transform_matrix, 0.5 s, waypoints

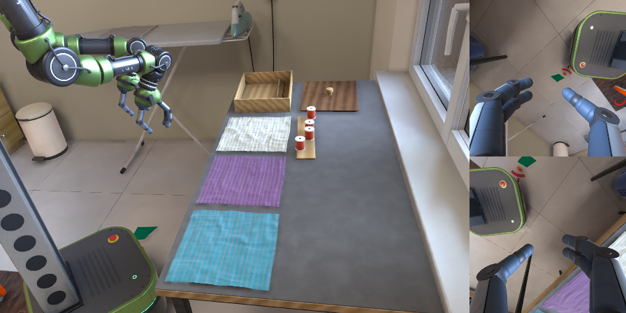R 408 -93 110, 8 0 -100, 100 0 8, 44, tips 0 -31 145, 12 31 146, -12 31 146. L 409 91 109, 7 0 -100, -100 0 -7, 45, tips 0 31 145, 12 -31 146, -12 -31 146. Base. Camera 44 -1256 729, 41 73 -55, 83 -55 -11
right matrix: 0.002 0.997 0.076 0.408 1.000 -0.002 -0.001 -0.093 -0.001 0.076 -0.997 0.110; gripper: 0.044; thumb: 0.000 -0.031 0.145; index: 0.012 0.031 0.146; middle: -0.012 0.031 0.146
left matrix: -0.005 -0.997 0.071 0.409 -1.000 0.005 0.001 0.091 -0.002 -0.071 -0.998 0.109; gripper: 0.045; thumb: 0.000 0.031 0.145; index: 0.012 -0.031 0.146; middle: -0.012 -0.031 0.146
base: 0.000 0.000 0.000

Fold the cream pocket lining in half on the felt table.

right matrix: 0.001 0.997 0.075 0.408 1.000 -0.001 0.001 -0.093 0.001 0.075 -0.997 0.110; gripper: 0.042; thumb: 0.000 -0.030 0.146; index: 0.012 0.029 0.147; middle: -0.012 0.029 0.147
left matrix: -0.005 -0.998 0.070 0.408 -1.000 0.005 0.000 0.092 0.000 -0.070 -0.998 0.109; gripper: 0.041; thumb: 0.000 0.030 0.145; index: 0.012 -0.029 0.147; middle: -0.012 -0.029 0.147
